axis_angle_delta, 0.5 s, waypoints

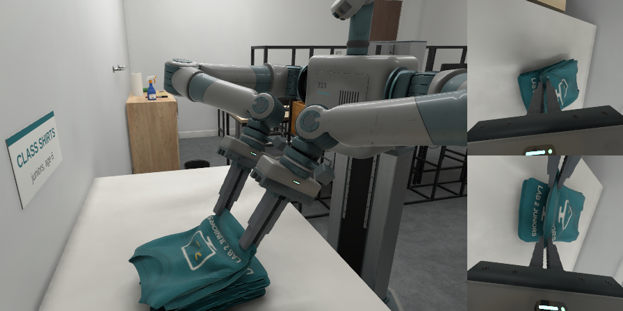R 581 36 133, 50 -1 -86, 85 -17 50, 8. L 611 177 134, 47 -19 -86, 85 -17 50, 8. Base. Camera 946 581 489, -56 -76 -32, -81 59 0

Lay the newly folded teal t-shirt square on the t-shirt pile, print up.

right position: -2.6 0.5 -2.6; rotation: -0.21 -0.98 -0.06 1.4; gripper: 0.5
left position: -2.7 0.5 -2.5; rotation: -0.10 -0.99 -0.02 1.4; gripper: 0.5
base: 0.0 0.0 0.0
